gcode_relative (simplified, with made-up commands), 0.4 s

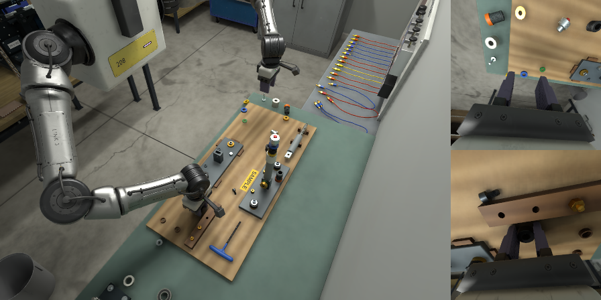R 443 -208 25, -1 0 -100, -1 -100 0, 28. L 432 327 183, 0 0 -100, -1 -100 0, 40. Base. Camera 754 -534 865, -33 54 -77, 86 51 -1

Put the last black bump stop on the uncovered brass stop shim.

T1 G91 G1 X-1.0 Y9.3 Z26.8 A0.0 B0.0 C0.0 S16.6
